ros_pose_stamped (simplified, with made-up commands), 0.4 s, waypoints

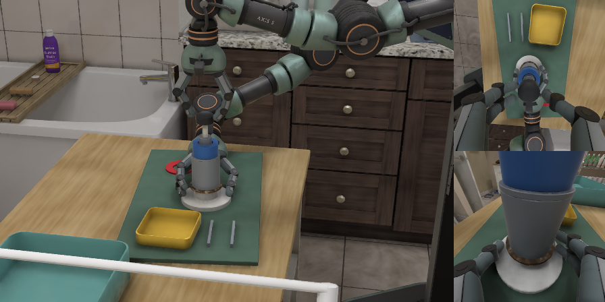R 656 47 34, 31 86 -41, 95 -29 11, 83, tips 0 -50 146, 12 49 147, -12 51 147. L 659 49 217, 0 0 -100, 89 -46 0, 39, tips 0 28 144, 12 -28 146, -12 -28 146. Base. Camera 1071 1344 757, -30 -85 -42, -94 34 0
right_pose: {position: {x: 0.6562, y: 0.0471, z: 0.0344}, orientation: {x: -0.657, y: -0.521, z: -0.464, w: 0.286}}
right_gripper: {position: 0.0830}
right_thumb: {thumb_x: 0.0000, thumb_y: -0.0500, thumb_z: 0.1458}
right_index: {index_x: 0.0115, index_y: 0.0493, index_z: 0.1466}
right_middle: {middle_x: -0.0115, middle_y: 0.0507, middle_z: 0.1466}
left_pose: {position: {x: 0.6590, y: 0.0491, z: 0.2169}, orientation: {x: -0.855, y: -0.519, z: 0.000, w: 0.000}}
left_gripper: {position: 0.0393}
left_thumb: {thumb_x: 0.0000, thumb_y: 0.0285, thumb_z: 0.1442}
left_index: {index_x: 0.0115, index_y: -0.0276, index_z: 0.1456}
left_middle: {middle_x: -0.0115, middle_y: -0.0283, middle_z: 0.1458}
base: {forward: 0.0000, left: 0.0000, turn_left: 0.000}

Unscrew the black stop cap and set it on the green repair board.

right_pose: {position: {x: 0.6539, y: 0.0457, z: 0.0238}, orientation: {x: -0.660, y: -0.523, z: -0.460, w: 0.282}}
right_gripper: {position: 0.0680}
right_thumb: {thumb_x: 0.0000, thumb_y: -0.0462, thumb_z: 0.1456}
right_index: {index_x: 0.0115, index_y: 0.0505, index_z: 0.1466}
right_middle: {middle_x: -0.0115, middle_y: 0.0411, middle_z: 0.1466}
left_pose: {position: {x: 0.6588, y: 0.0481, z: 0.2128}, orientation: {x: -0.987, y: -0.159, z: 0.000, w: 0.000}}
left_gripper: {position: 0.0472}
left_thumb: {thumb_x: 0.0000, thumb_y: 0.0327, thumb_z: 0.1454}
left_index: {index_x: 0.0115, index_y: -0.0311, index_z: 0.1461}
left_middle: {middle_x: -0.0115, middle_y: -0.0313, middle_z: 0.1464}
base: {forward: 0.0000, left: 0.0001, turn_left: 0.000}
